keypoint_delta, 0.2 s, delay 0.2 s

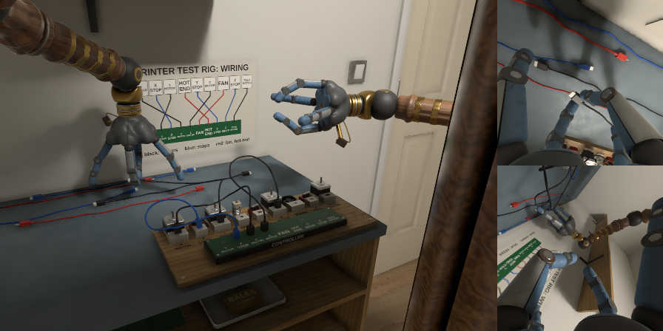R 84 197 904, -99 0 -15, 0 -100 0, 24, tips 0 -22 179, 146 0 158, 0 21 178, -146 0 157. L -304 396 896, 0 100 1, -14 -1 99, 9, tips 0 13 178, 117 0 176, 1 -15 179, -117 0 176. Base. Camera 451, 0 37 93, 100 -1 0

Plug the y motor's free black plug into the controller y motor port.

R500500500500505500500496500t500500499i500500500m500501500r500500500 L522473456491501484511501513t500483489i498500501m500526483r501500501 B500500500
